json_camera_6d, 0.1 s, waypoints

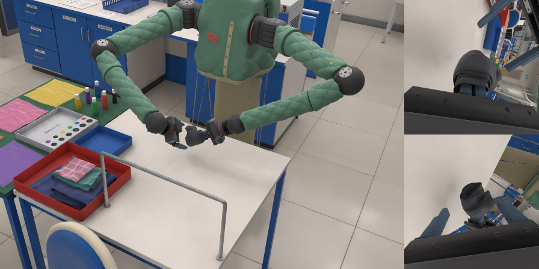R -87 6 1965, 49 26 83, -13 -92 36, 100. L -26 14 2016, -87 28 41, -40 -88 -24, 3. Base. Camera 1242, 4 -83 -56
{"right": {"position": [-0.087, 0.006, 1.965], "rotation": [-0.862, 0.288, 0.417, -0.133, -0.923, 0.362], "gripper": 0.100}, "left": {"position": [-0.026, 0.014, 2.016], "rotation": [-0.296, 0.377, -0.878, -0.404, -0.882, -0.243], "gripper": 0.003}, "base": [0.000, 0.000, 0.000]}

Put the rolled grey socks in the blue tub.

{"right": {"position": [-0.085, 0.007, 1.968], "rotation": [-0.864, 0.284, 0.416, -0.131, -0.924, 0.359], "gripper": 0.100}, "left": {"position": [-0.025, 0.014, 2.016], "rotation": [-0.295, 0.379, -0.877, -0.405, -0.881, -0.245], "gripper": 0.000}, "base": [0.000, 0.000, -0.001]}
